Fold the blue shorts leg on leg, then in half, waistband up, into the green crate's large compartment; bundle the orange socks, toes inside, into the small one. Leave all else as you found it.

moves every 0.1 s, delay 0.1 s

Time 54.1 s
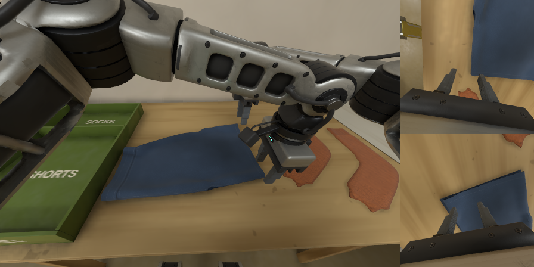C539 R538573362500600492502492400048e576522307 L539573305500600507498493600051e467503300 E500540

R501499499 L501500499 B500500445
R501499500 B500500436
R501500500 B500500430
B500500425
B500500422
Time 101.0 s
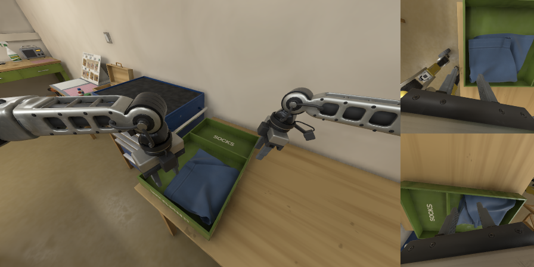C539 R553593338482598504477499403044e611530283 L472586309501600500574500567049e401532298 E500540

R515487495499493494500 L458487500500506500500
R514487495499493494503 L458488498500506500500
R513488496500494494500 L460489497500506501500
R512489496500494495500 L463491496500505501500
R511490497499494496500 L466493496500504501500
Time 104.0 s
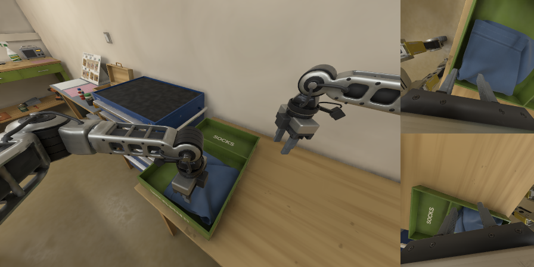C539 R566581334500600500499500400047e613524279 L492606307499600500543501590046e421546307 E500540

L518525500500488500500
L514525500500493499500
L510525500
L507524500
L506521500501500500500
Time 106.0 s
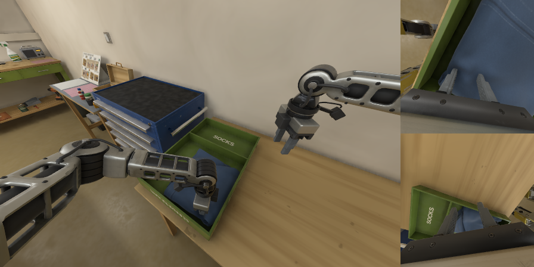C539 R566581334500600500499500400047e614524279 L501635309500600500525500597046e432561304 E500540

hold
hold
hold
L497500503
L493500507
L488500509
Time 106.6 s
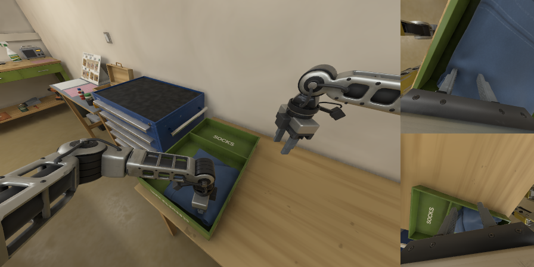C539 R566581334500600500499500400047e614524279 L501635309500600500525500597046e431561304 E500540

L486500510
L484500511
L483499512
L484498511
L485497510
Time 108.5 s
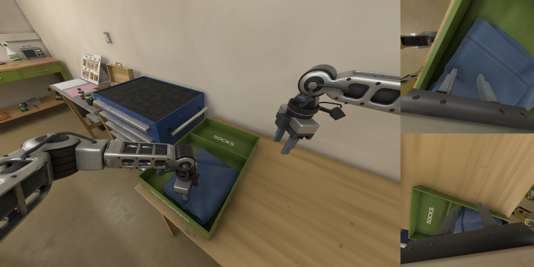C539 R566581334500600500499500400047e614524279 L486632320500600500525500597046e419556303 E500540

L493477501500506500500
L491475501500507500500e489482501
L489472501500508500500
L487471500500509500500
L484470499500510500500
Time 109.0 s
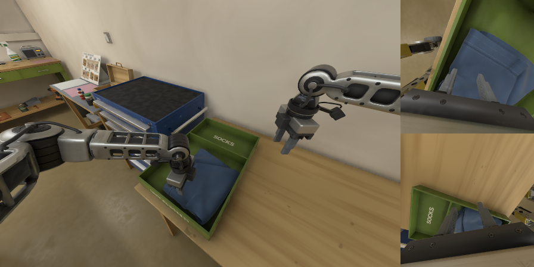C539 R566581334500600500499500400047e614524279 L482620320500600500536500593046e414548304 E500540

L481470498499511500500
L479469497499511500500
L477469496500512500500
L474469494500512501500
L471469493500512501500
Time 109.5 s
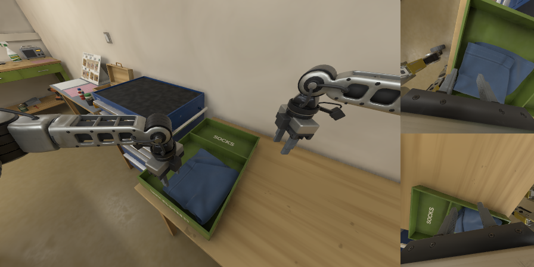C539 R566581334500600500499500400047e614524279 L472603319501600500554499584046e403539299 E500540

L469471492500512500500
L468473491499512500500
L467475490499512501500
L467476489500511500500
L467479489500510500500
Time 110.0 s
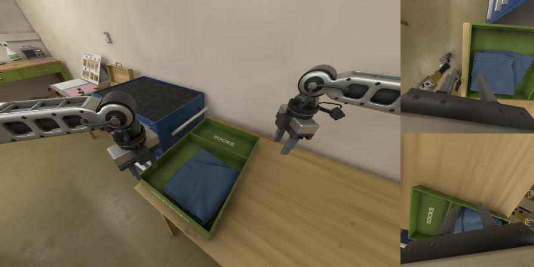C539 R566581334500600500499500400047e614524279 L457589315500600500570500571046e388531288 E500540

L468482490500510501503
L470485490499509501500
L472487491499508500500
L475490491500506500500
L480493492500505501500
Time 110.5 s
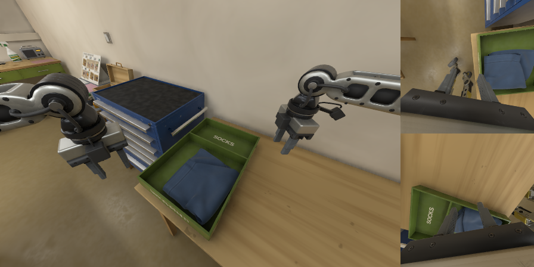C539 R566581334500600500499500400047e614524279 L439578309500600500583500556049e377529272 E500540

L489496496
L496498499500501500500
hold
hold
hold
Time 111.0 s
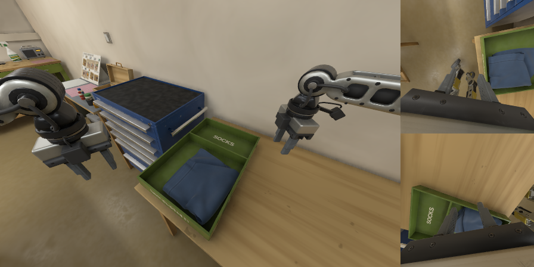C539 R566581334500600500499500400047e614524279 L433576307500600501585499552049e374529266 E500540

B496500500
B488500500
L500500499 B479500500
L500500498500500500500 B471500500
L500500499 B463500500
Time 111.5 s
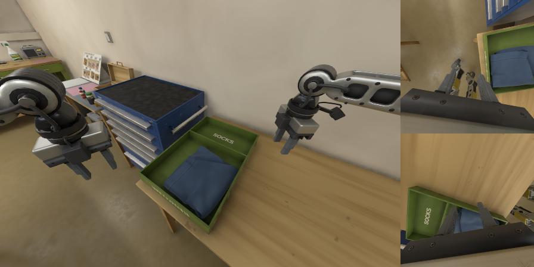C540 R566581333500600500499500400047e614524279 L433576307500600500585500552049e374529266 E500540

B456500500
B450500500
B444500500
B439500500
B435500500
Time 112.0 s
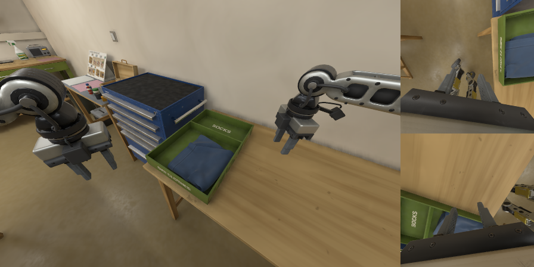C540 R566581334500600500499500400047e614524282 L433576307500600500585500552049e374529269 E500540

B432500500
B430500500
B428500500
B428500500
B430500500
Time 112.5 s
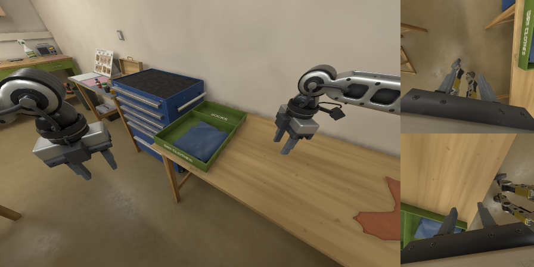C539 R566581334500600500499500400047e614524279 L433576307500600500585500552049e374529266 E500540

B432500500
B435500500
B438500500
B443500500
B449500500
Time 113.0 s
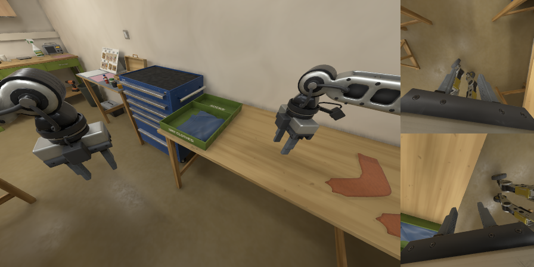C539 R566581334500600500499500400047e614524283 L433576307500600500585500552049e374529269 E500540

B456500500
B463500500
B471500500
B479500500
B487500500
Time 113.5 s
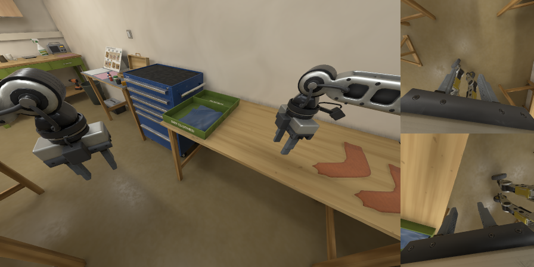C539 R566581334500600501499500400047e614524281 L433576307500600500585500552049e374529268 E500540

B495500499
B499500495
B501500488
B500500479
R501500499 B500500470
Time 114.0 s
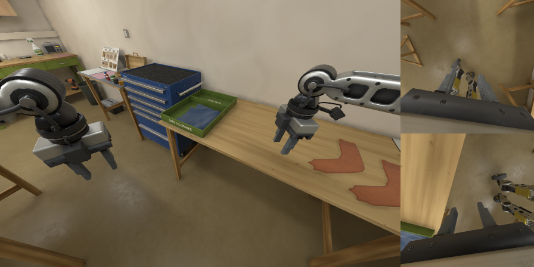C539 R566581334500600500499500400047e613524280 L433576307500600500585500552049e374529265 E500540

L501500500 B499500462
L501500501 B499500455
B500500448
B500500441
R501500500 B500500435
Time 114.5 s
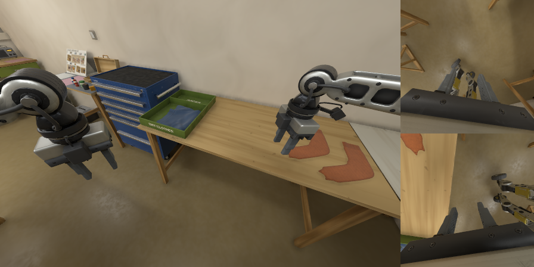C539 R566581333500600500499500400047e612524282 L433576307500600500585500552049e373529264 E500540

B500500431
B500500426
B500500422
L501500500 B500500420
B500500418
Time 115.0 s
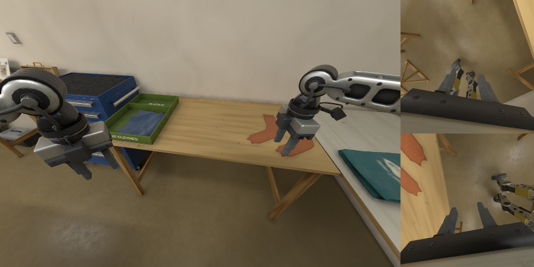C539 R566581333500600500499500400047e612524282 L433576307500600500585500552049e373529263 E500540

B500500417
B500500416
B500500417
B500500419
B500500422
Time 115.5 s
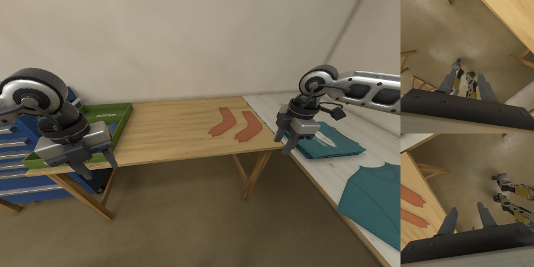C539 R566581333500600500499500400047e614524279 L433576307500600500585500552049e374529267 E500540

B500500425
B500500429
B500500435
B500500440
B500500446
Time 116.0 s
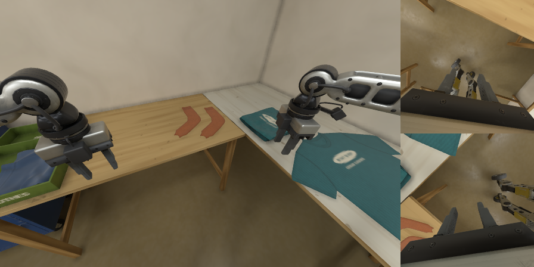C539 R566581333500600500499500400047e613524281 L433576307500600500585500552049e373529264 E500540

L499500500 B500500453
B500500461
R499500500 B500500469
B500500477
B500500485
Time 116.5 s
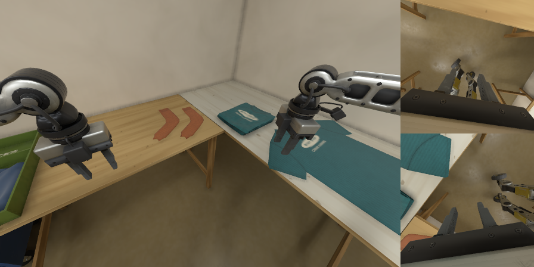C539 R566581333500600500499500400047e613524280 L433576307500600500585500552049e374529265 E500540

R499500501 L499500499
B504500499
B511500500
B521500500
B530500500
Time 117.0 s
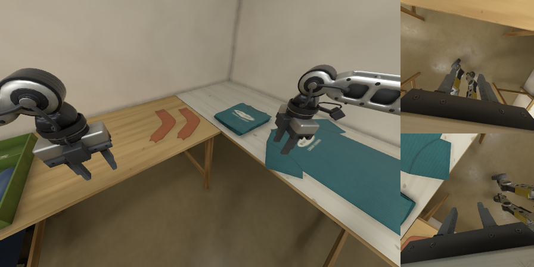C539 R566581334500600500499500400047e614524279 L433576307500600500585500552049e374529265 E500540

B538500500
B545500499
B552500499
B558500500
B563500500
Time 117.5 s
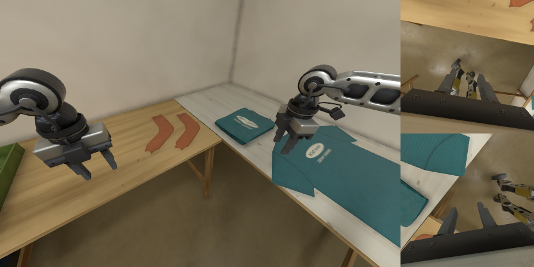C539 R566581334500600500499500400047e614524280 L433576307500600500585500552049e374529266 E500540

B566500500
B569500500
B570500500
B571500500
B570500500
